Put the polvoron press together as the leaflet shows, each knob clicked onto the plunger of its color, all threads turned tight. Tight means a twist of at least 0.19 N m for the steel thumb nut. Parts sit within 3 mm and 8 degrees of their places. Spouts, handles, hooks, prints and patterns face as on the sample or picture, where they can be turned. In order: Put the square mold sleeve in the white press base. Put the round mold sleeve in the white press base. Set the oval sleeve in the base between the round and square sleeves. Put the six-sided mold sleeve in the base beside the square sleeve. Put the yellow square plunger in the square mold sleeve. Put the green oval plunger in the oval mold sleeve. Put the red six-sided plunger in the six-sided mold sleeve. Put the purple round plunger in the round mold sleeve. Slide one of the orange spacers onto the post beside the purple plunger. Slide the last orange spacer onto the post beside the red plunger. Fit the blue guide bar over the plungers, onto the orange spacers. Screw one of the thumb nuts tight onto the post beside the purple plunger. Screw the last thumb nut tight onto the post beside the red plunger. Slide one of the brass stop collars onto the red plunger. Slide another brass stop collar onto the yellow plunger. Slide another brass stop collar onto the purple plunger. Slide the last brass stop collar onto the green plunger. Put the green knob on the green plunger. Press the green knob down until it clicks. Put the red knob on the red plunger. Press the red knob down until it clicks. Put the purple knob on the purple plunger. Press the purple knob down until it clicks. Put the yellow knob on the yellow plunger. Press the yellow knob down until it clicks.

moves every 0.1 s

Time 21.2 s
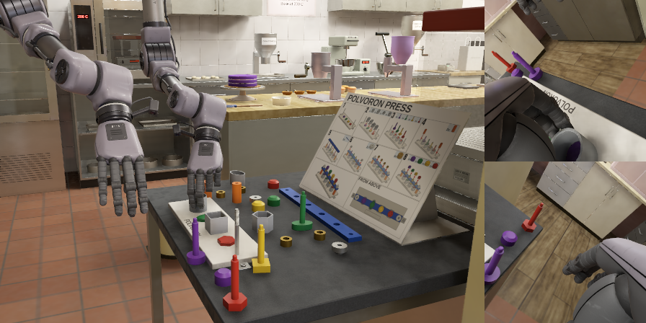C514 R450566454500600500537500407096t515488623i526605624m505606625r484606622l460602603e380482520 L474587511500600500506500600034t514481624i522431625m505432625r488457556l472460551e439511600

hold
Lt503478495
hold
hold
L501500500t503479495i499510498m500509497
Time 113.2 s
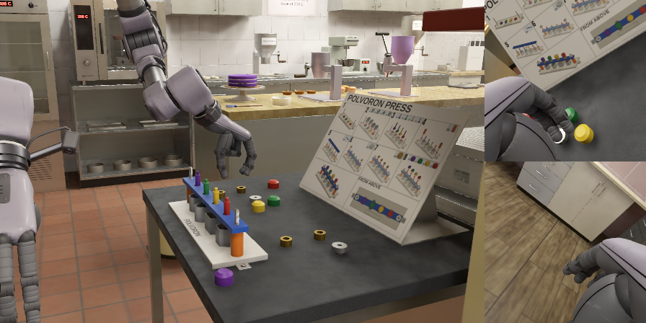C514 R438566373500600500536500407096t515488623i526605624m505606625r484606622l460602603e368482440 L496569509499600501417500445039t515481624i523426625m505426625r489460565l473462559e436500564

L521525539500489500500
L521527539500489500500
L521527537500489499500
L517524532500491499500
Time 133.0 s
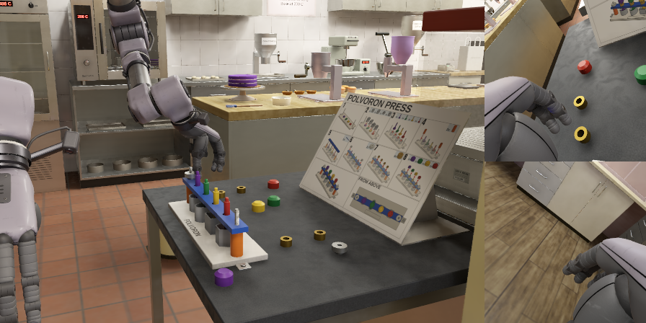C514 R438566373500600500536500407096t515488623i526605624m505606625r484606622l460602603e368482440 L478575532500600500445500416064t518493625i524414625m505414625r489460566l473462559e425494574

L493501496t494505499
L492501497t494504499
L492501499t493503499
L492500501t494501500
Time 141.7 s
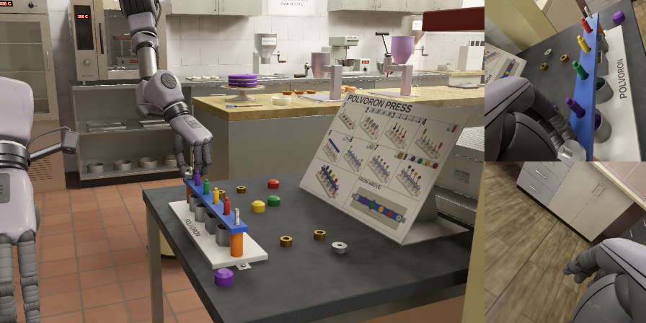C514 R438566373500600500536500407096t515488623i526605624m505606625r484606622l460602603e368482440 L470574524500600500420500560024t517478624i522439626m505439626r488457556l472459551e428472595

Lt500502499i500500499m500499499
L499499502500500500500t499505500i501495499m500494499r500501502l500501502
L499499501500496500500t499506501i501488499m500488499r500501505l501502505
L500500501500490500500t499506501i502484499m500486499r500503506l501502506
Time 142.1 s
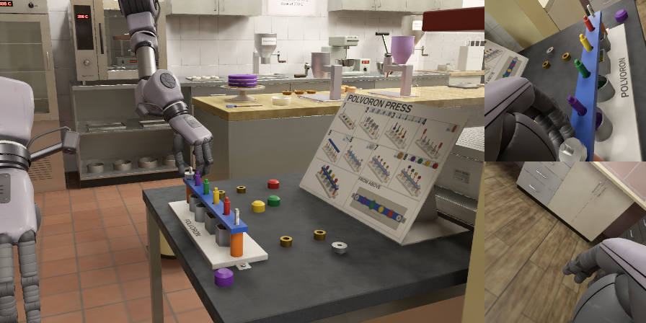C514 R438566373500600500536500407096t515488623i526605624m505606625r484606622l460602603e368482440 L469574525500600500419500559034t516482624i522433625m505433625r488458558l472461553e428472595

L500501499500485500500t499503501i501489500m500491500r500502506l500502505
L500500500500483500500t499500500i500497500m500497500r500501505l500501503
L499500501500481500500t499498500l500500502
L500500500500481500500t500497500i500502500r500500502
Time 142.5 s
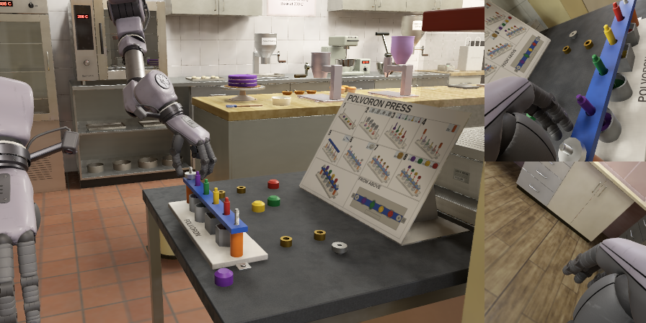C514 R438566373500600500536500407096t515488623i526605624m505606625r484606622l460602603e368482440 L469574525500600500406500534045t515484624i523423625m505424625r489460565l473462559e421476592

L500500500500481500500l500500501
L500500500500481500500
L500500500501481499500t500499500
L500500500501480500500
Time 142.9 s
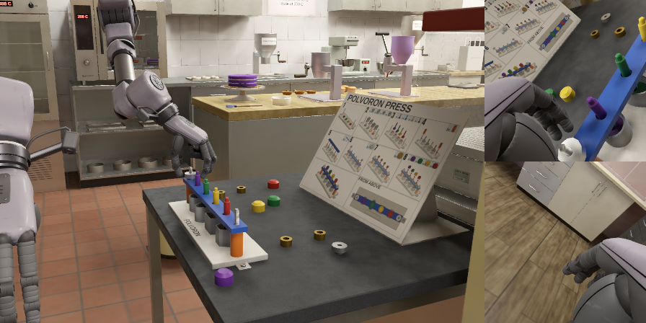C514 R438566373500600500536500407096t515488623i526605624m505606625r484606622l460602603e368482440 L469574525500600500400500507043t515482624i523424625m505424625r489460566l473462559e414481588

L500500500500481500500
L500500501500481500500
L500500500500481500500
L500500500501481500500
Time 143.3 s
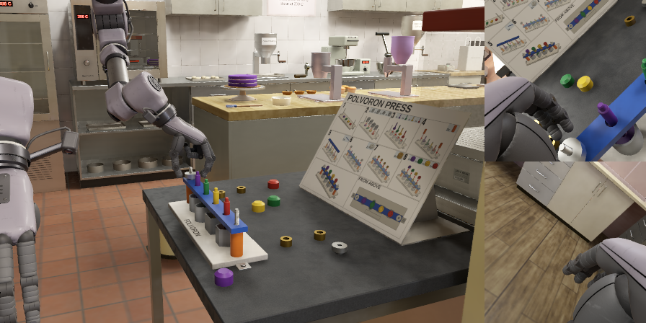C514 R438566373500600500536500407096t515488623i526605624m505606625r484606622l460602603e368482440 L469574525500600499402500482042t515482624i523424625m505424625r489460566l473462559e411485583

L500500500501481500500
L500501500500480500500
L500500500500480500500
L500500500500481500500
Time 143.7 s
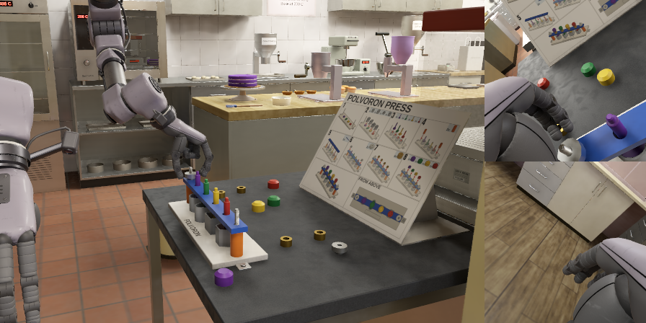C514 R438566373500600500536500407096t515488623i526605624m505606625r484606622l460602603e368482440 L469574525500600500413500451042t515482624i523424625m505424625r489460566l473462559e410490577

L500500500501482500500
L500500501501481500500
L500500500500481500500
L500500501500481500500
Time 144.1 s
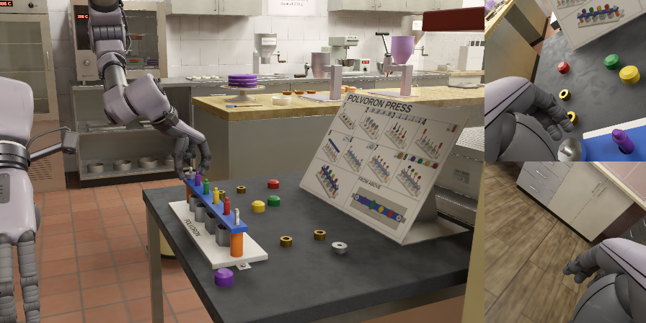C514 R438566373500600500536500407096t515488623i526605624m505606625r484606622l460602603e368482440 L469574526500600499429500429042t515482624i523424625m505424625r489460566l473462559e411494572

L501500500500481500500
L501500500501481500500
L500500500501484500500
L500500500500488500500
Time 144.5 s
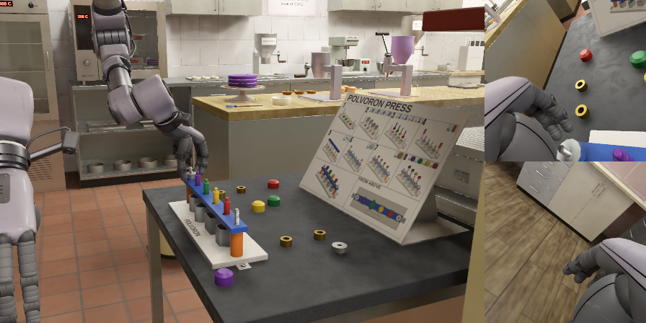C514 R438566373500600500536500407096t515488623i526605624m505606625r484606622l460602603e368482440 L469574526500600500447500415042t515482624i523424625m505424625r489460566l473462559e415498568

L500500501500494500500
hold
hold
Lt500499500i500501500m500501500
L500501500t500495500i500504500m500504500
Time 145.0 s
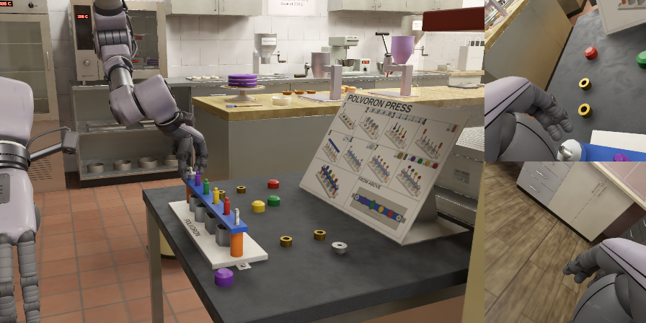C514 R438566373500600500536500407096t515488623i526605624m505606625r484606622l460602603e368482440 L469574526500600500452500412041t515481624i523425625m505425625r489460566l473462559e416498568

Lm500504500
Lt500496500i500504500m500504500
Lt500496500i500504500m500504500
Lt500496500m500504500
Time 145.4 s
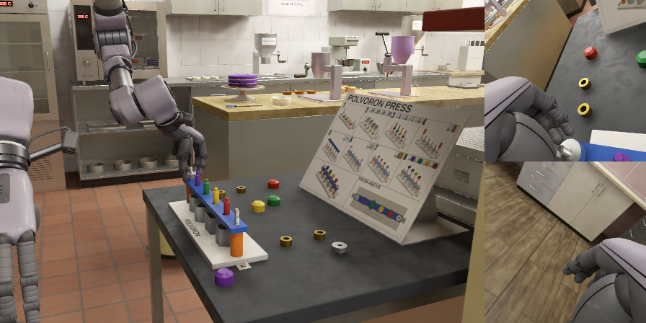C514 R438566373500600500536500407096t515488623i526605624m505606625r484606622l460602603e368482440 L469575526500600500452500412032t515477624i523430625m505430625r489460566l473462559e416498568

Lt500501500i500503500m500504500
Li500503500m500504500
Li500503501m500504501
Li500503500m500504500
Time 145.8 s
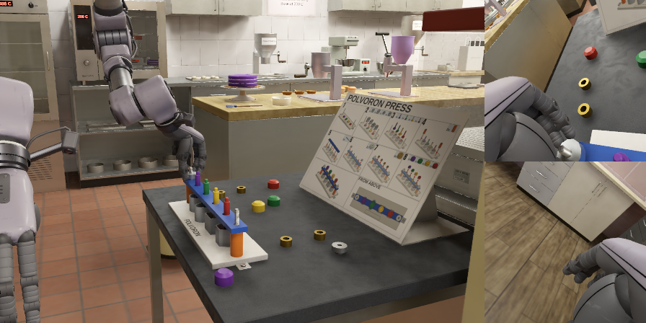C514 R438566373500600500536500407096t515488623i526605624m505606625r484606622l460602603e368482440 L469575526500600500452500412029t515478624i522433625m505435625r489460566l473462559e416498568

Li500505500m500505500
Li499506500m500506500
Lm500505500
Lt500492499i500503499m500503498
Lt502475493i499510496m500510494r500499498l500500498
